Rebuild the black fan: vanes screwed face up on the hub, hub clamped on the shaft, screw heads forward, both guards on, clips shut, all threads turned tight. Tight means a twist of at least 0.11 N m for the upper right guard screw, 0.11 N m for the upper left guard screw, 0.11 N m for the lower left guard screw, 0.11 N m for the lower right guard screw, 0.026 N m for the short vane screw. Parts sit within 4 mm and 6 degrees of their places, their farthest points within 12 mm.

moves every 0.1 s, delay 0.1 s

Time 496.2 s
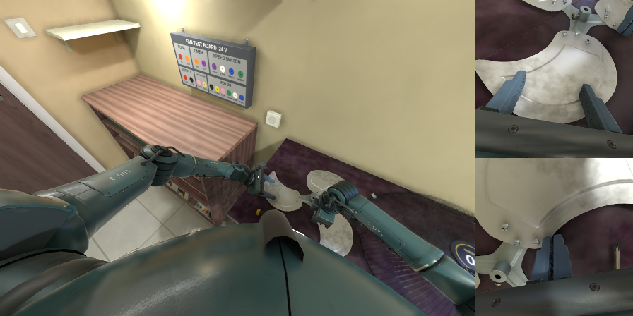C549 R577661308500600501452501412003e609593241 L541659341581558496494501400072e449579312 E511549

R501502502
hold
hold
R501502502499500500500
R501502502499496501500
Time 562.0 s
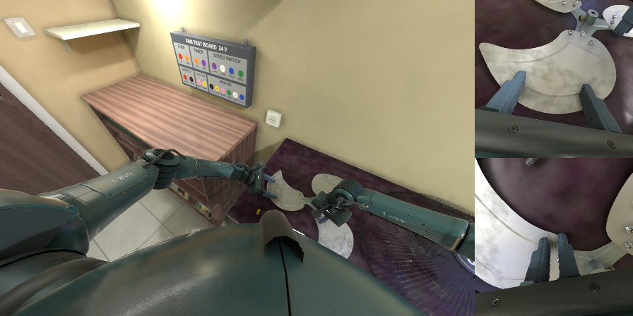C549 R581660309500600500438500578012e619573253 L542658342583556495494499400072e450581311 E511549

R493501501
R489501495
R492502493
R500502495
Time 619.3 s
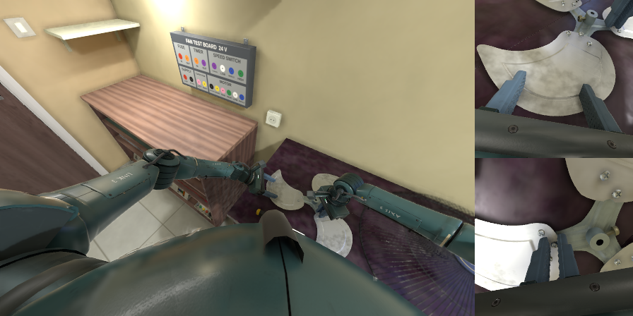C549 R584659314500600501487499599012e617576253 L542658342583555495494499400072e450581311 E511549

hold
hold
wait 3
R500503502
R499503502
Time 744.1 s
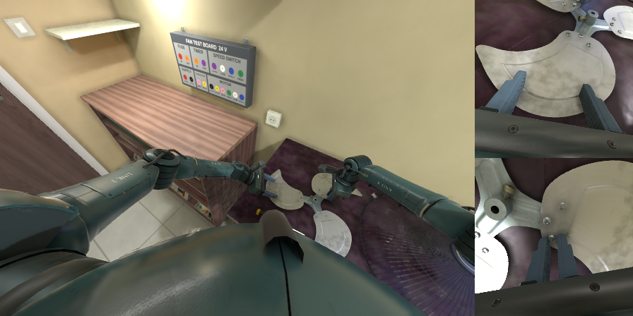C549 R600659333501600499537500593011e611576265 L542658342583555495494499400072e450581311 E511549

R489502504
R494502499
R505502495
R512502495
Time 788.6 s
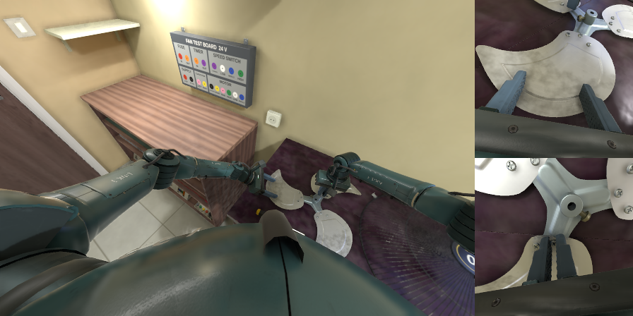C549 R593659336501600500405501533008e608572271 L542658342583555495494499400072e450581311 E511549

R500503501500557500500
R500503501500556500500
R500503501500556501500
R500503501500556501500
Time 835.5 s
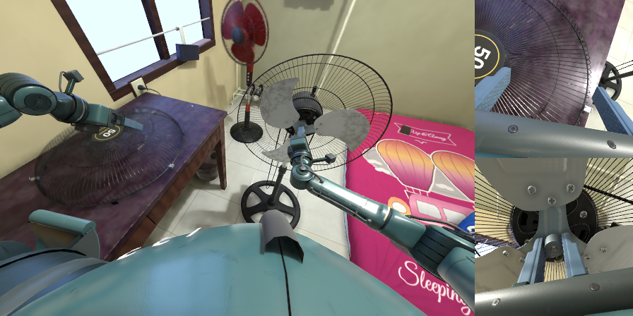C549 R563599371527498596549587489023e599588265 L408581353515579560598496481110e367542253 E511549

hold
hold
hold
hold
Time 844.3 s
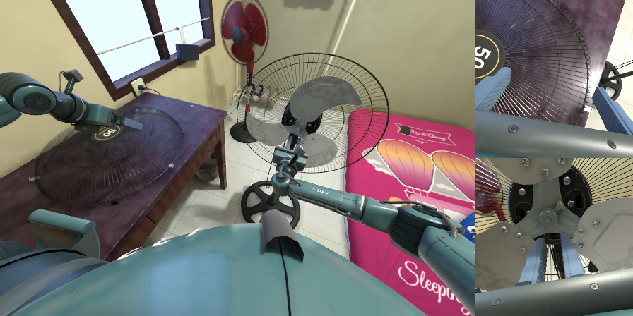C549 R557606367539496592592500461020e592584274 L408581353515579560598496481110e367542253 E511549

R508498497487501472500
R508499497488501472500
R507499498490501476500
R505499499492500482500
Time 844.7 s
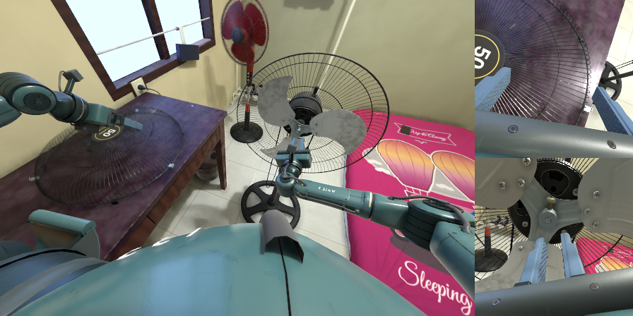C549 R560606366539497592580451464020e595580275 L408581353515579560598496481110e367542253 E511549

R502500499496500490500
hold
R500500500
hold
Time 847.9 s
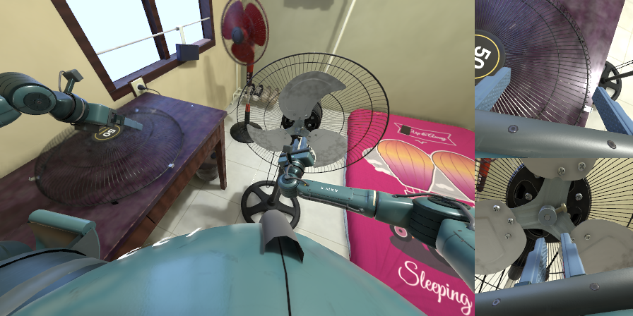C549 R562605365539496592570436468020e597578276 L408581353515579560598496481110e367542253 E511549

R496490502505500513500
R494484502509499521500e501499500
R493481503511499526500
R494478503512499528500
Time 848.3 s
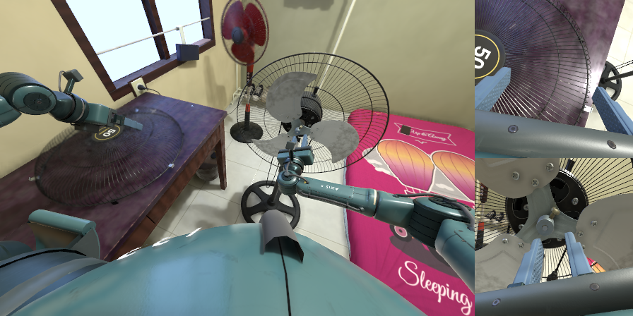C549 R560602366539497592580451464030e597578276 L408581353515579560598496481110e367542253 E511549

R493479503512499527500
R494483502510499522500
R495487502507499517500
R498493501504500510500
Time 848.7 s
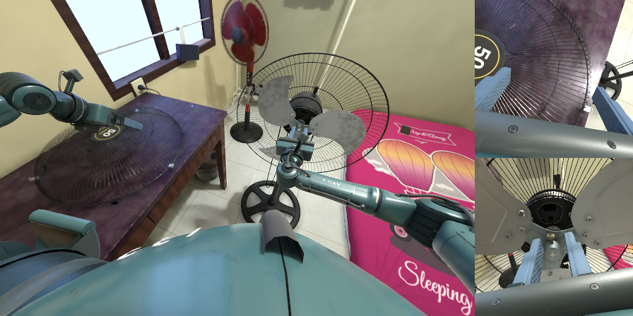C549 R557593367539497592591491461030e596579275 L408580353515579560598496481110e367542253 E511549

hold
R500500500
hold
hold
R502500505500495500497
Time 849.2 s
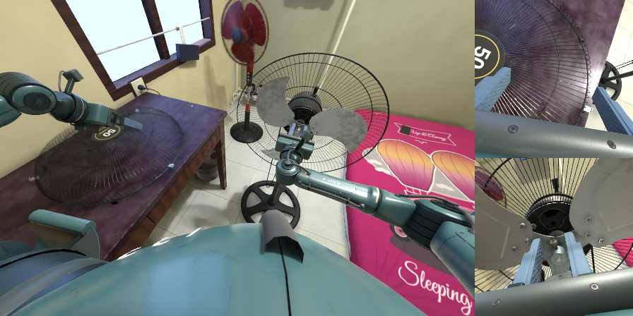C549 R557591367539497592592500461030e596580275 L408580353515579560598496481110e367542253 E511549

R504501509500490499492
R505501509500488499500
R503500508500486500500
R502499505500483500500
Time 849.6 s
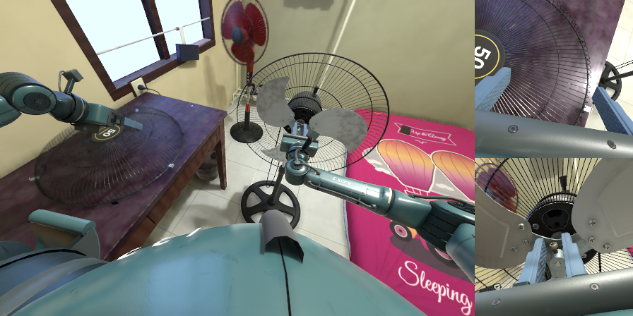C549 R558591371526497596596500474022e600578273 L408580353515579560598496481110e367542253 E511549

R501500502500482499500e524484488
R500500500500484499500
R500500501500487500500
hold
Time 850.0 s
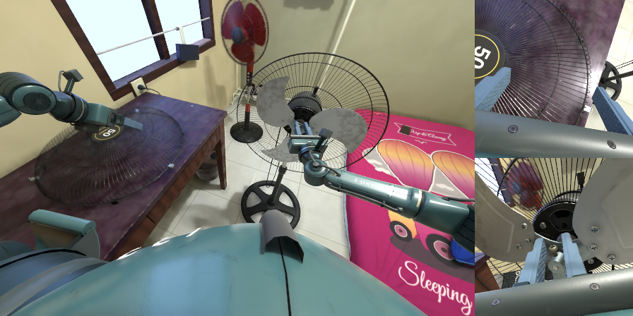C549 R558591371503497600600499497022e609572269 L408580353515579560598496481110e367542253 E511549

R500501501499498500500
hold
hold
R500501501500500500497
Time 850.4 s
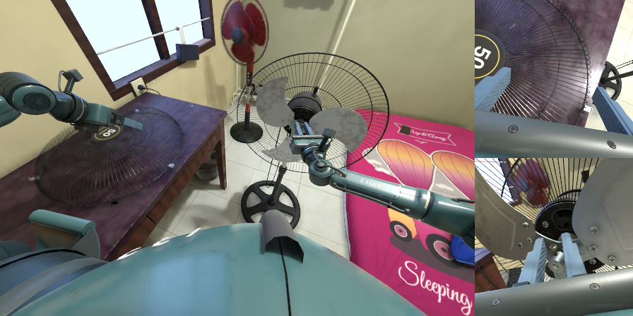C549 R558591371499497600600499501022e611571267 L408580353515579560598496481110e367542253 E511549

hold
R500501502500500500489
R500500501
hold
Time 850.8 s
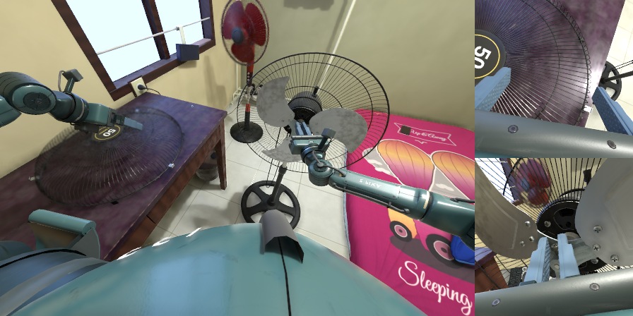C549 R558591371498497600600499502012e611571268 L408580353515579560598496481110e367542253 E511549

R502500501500500500495
R502500502500502500500
R502499502501511500500
R503499503501520500500
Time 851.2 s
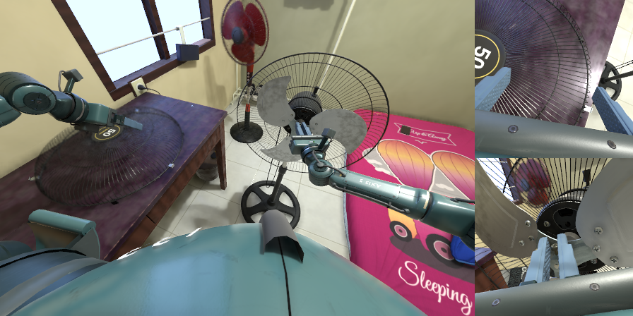C549 R558591371500497600600499500012e611571268 L408580353515579560598496481110e367542254 E511549

R503499503501528501500
R503499503500532501500
R504499503500534501504
R504499503501533501500
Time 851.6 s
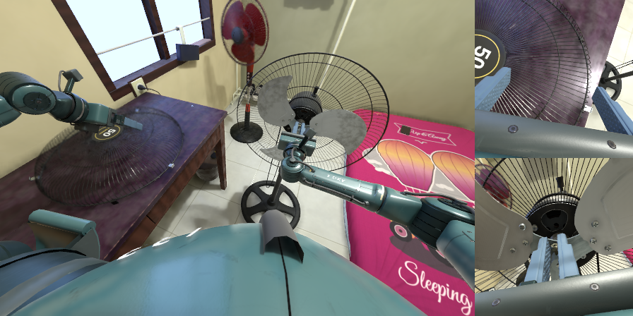C549 R558591371540497592592500460012e598578275 L408580353515579560598496481110e367542254 E511549

R504499503501530501500
R503499502500525501510e456499518
R503499502500515500507
R500500501500503500500
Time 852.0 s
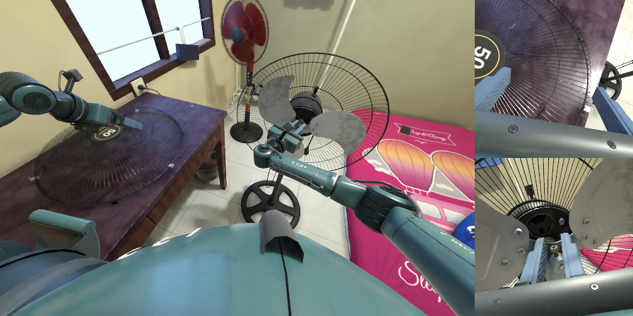C549 R559591371572497569569501428021e576582284 L408580353515579560598496481110e367542253 E511549

R501500501500491500500
R501500501500481500500
R500500501500473499500
R499500500500468499500
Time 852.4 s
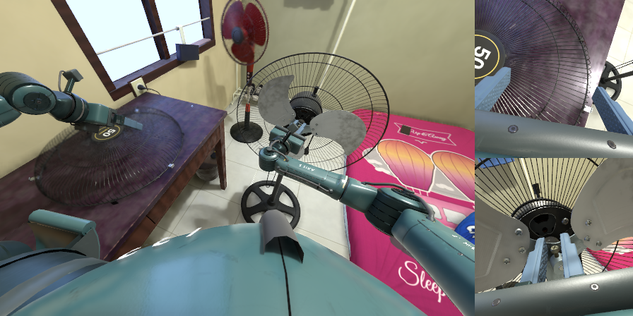C549 R559591372563497577577501437019e581581282 L408580353515579560598496481110e367542253 E511549

R499500499500467499500
R499500500500467499500
R499500500500470499500
R499500499499475499490e530480483
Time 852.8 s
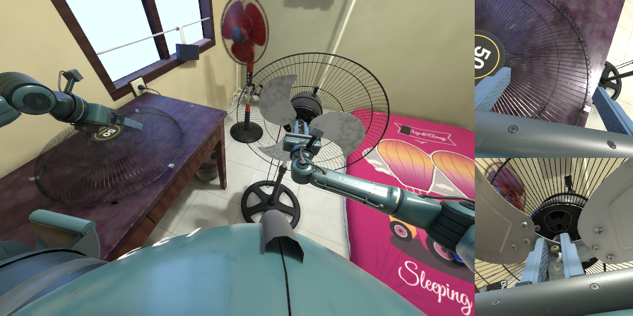C549 R559591372516496599599499484019e603576272 L408580353515579560598496481110e367542253 E511549

R499500499499485500500
hold
R499501500500499500495
R500501501500502500500
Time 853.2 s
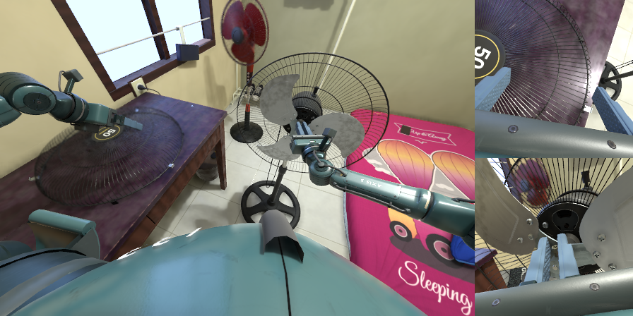C549 R558591372498497600600499502012e611571267 L408580353515579560598496481110e367542253 E511549

R500501501500510500500
R500501502500519500504
R501501502500527501500
R501501502501531501500
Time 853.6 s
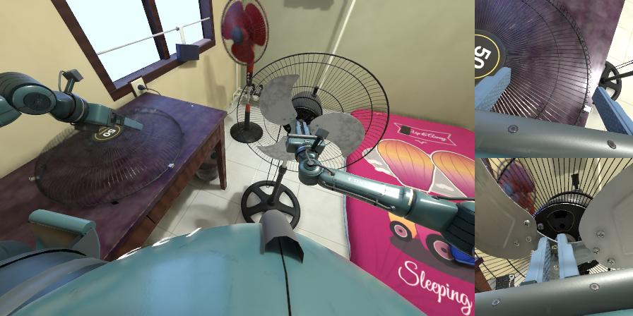C549 R559591372517497598599499483011e607573270 L408580353515579560598496481110e367542253 E511549

R501501502501533501500
R501501502500532501500
R501501502500529502500
R501501501500524502500e455499519
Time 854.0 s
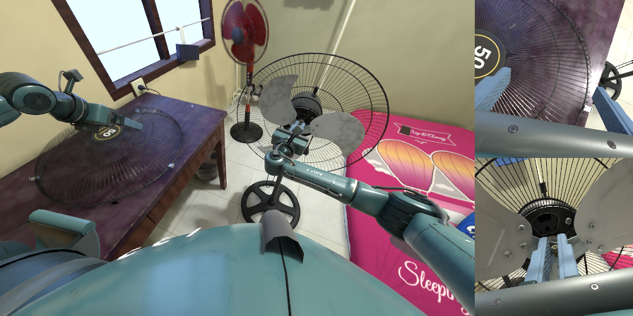C549 R559591372560496580580500440012e586581280 L408580353515579560598496481110e367542254 E511549

R501501501500514501500
hold
hold
R500500500500500500500
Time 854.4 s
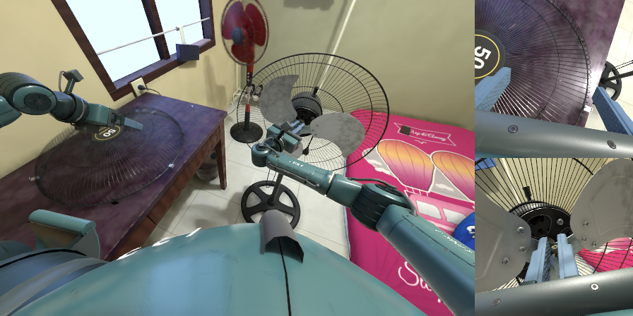C549 R559591371573497568568501427011e574581285 L408581353515579560598496481110e367542254 E511549

hold
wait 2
R500500500500500500510
R500500500500500500507
hold
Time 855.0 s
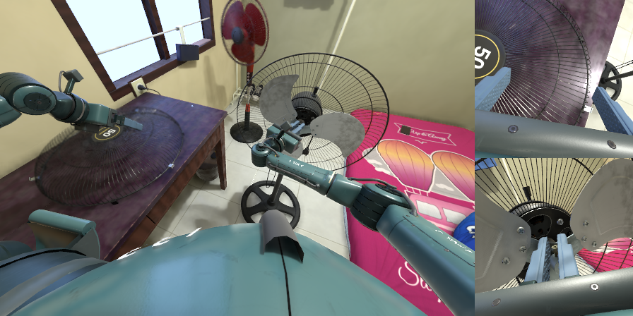C549 R559591371573496568568501427016e574581285 L408581353515579560598496481110e367542253 E511549

hold
hold
R500501501500493500500
R500501501499483500500
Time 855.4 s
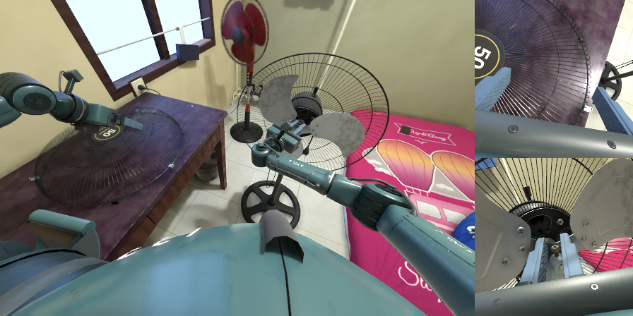C549 R559591371573497569569501427018e574581285 L408581353515579560598496481110e367542253 E511549

R501500501499474499500
R500500501500469499500
R500500500500467499500
R500500500500467499500
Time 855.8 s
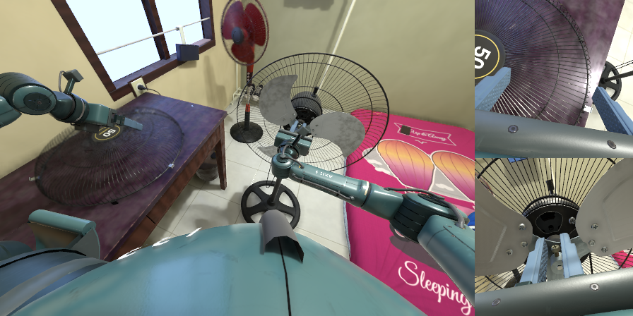C549 R559592372541497591591500459018e591580278 L408581353515579560598496481110e367542253 E511549

R500499500500470500500
R499500500500474500490
R499500500500483499500
hold
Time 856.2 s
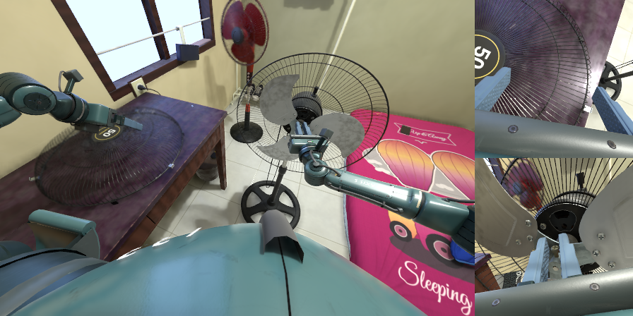C549 R559591372502497600600499498012e609572268 L408581353515579560598496481110e367542253 E511549

hold
hold
R500501501500507501495e492502508
R500501501500517501500
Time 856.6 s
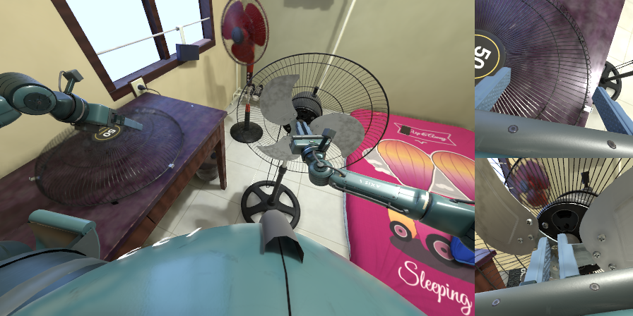C549 R559591372500496600600499500012e611571267 L408581353515579560598496481110e367542253 E511549

R501501502500526501500
R501501502500531501500
R501501502500533501500
R501501501500533501500
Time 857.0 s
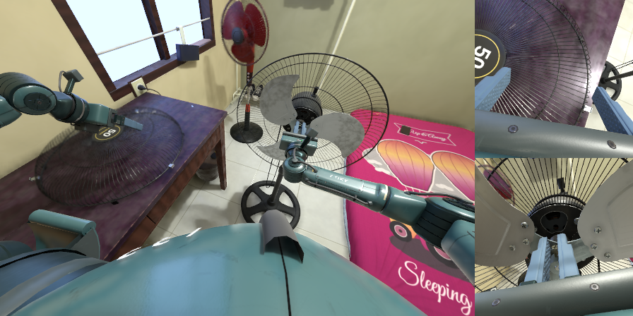C549 R559591372538496592593500462012e599577275 L408581353515579560598496481110e367542254 E511549

R501501501500530501500
R501501501500526502510
R501501501500516501507
R501501501500506501500
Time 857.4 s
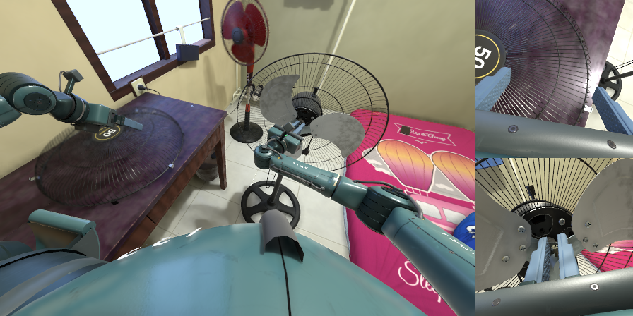C549 R559591372572497570570501428017e577582284 L408581353515579560598496481110e367542253 E511549

hold
hold
R501499501500492500500
R500499501500483499500e534496490
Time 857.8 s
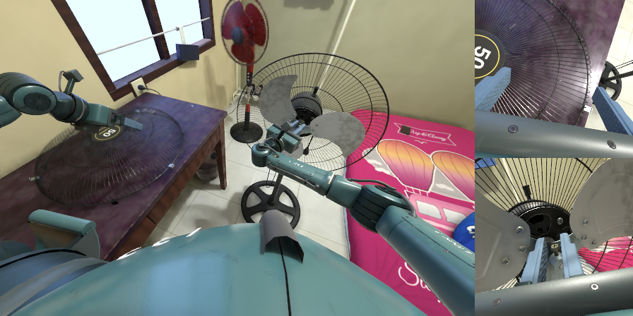C549 R559592371572497569569501428018e574582285 L408581353515579560598496481110e367542253 E511549

R500499501500474499500
R500500500500469499500
R500500500500467500500
R499500500500467499500
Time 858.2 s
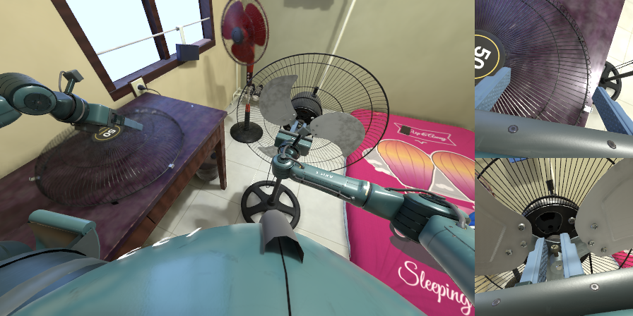C549 R559592372541496591591500459019e592579278 L408581353515579560598496481110e367542253 E511549

R499500500500470499500
R499500500499474499490
R499500500499483500500
R499501500500493500500
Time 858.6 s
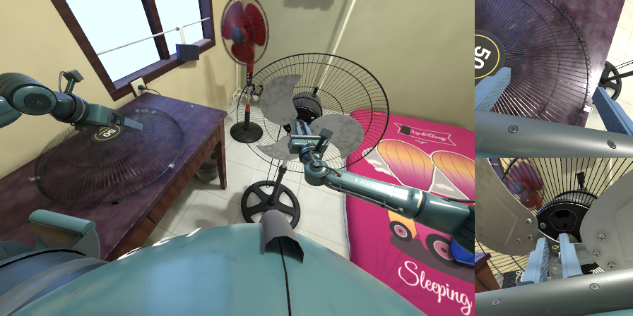C549 R559591372501497600600499499012e609572268 L408581353515579560598496481110e367542253 E511549

R499501500500499500495
hold
R500500501500508500500
R500500501500517501504e481509515
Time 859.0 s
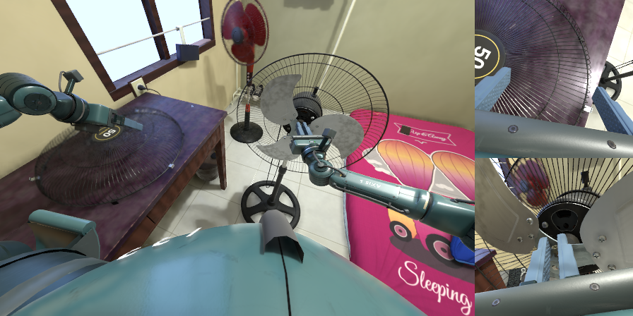C549 R559591372499497600600499501012e611571267 L408581353515579560598496481110e367542253 E511549

R500500502500526501500
R501500502500530501500
R501500502501533501500
R501500501501533501500
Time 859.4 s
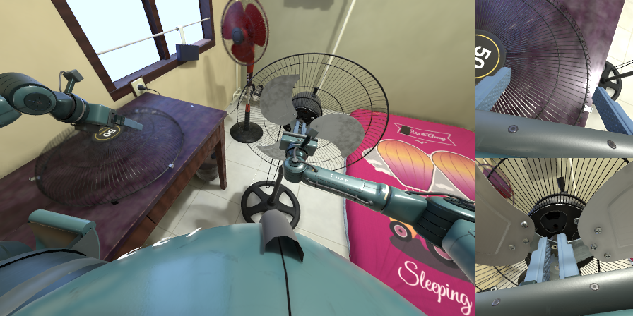C549 R559591372532497595595500468012e599577275 L408581353515579560598496481110e367542254 E511549

R501500501500530501500
R501500501500526501510
R501500501500516501507
hold
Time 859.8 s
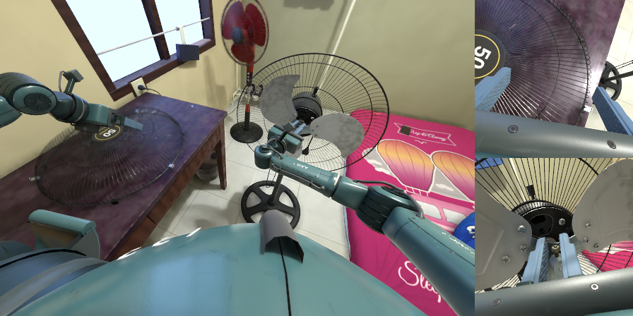C549 R559591371572497570570501428018e577581284 L408581353515579560598496481110e367542253 E511549

R501500501500494500500
R501500501500483500500
R500500501500474499500e549494484
R500500500500469499500
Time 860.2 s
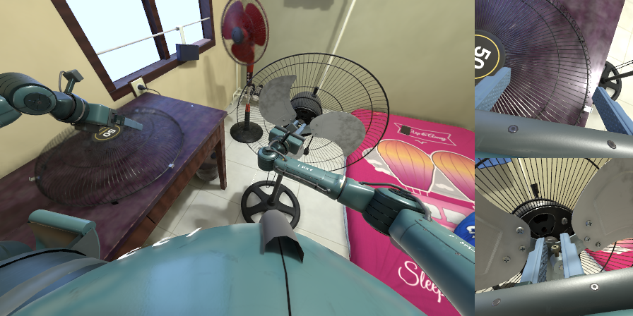C549 R559591372561497579579501439019e580582282 L408581353515579560598496481110e367542253 E511549

R500500500500467499500
R500500500500467499500
R499500500500470499500
R499499500500474500490
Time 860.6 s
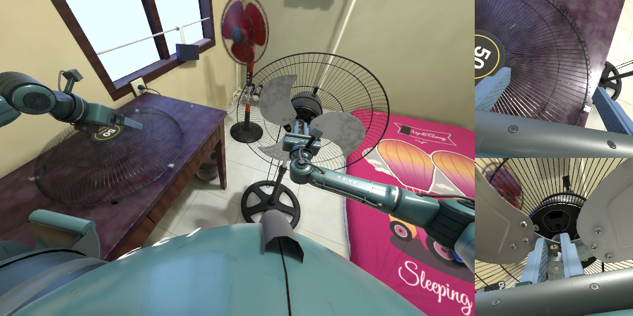C549 R559591372519496598598499481019e602575273 L408580353515579560598496481110e367542253 E511549

R499500500499483500500
hold
R500501500500499500495
hold
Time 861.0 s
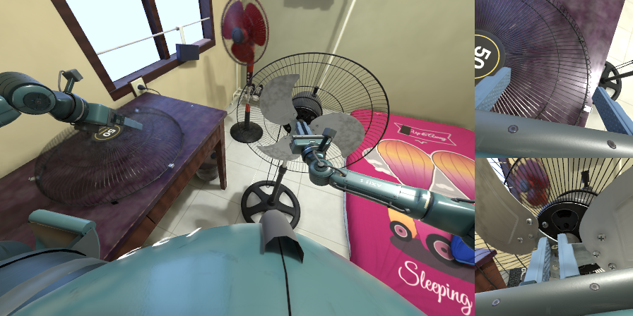C549 R559591372499497600600499501012e611571267 L408580353515579560598496481110e367542253 E511549

R500500501500508500500
R500500502500517500500
R501500502500526500500e468514522
R501500502501530501500
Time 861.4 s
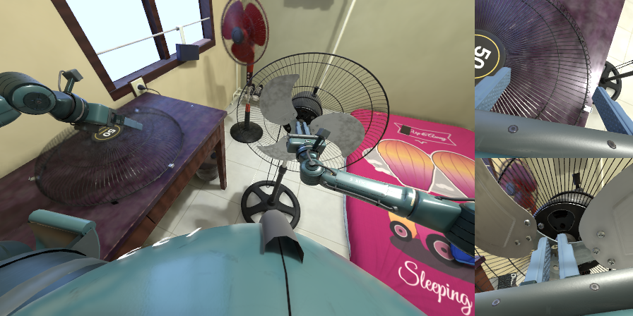C549 R559591372515497599599499485012e607573270 L408580353515579560598496481110e367542253 E511549

R502500502501533501500
R502500501500533501500
R502500501500530501500
R502500501501526501500
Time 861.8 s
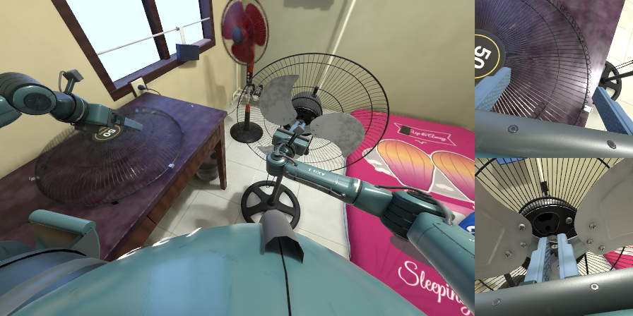C549 R559591371558497581581500442012e588580280 L408581353515579560598496481110e367542253 E511549

R501500501501516501500
R501500501500507501500
hold
R501500501500500500500
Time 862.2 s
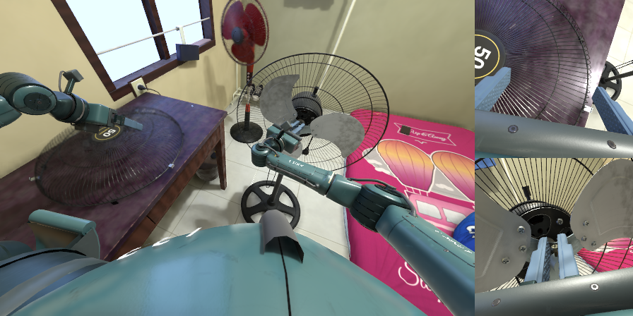C549 R559591371574497568568502426012e574581285 L408581353515579560598496481110e367542253 E511549

R501500501500500500510
R501500501500500500507
hold
hold
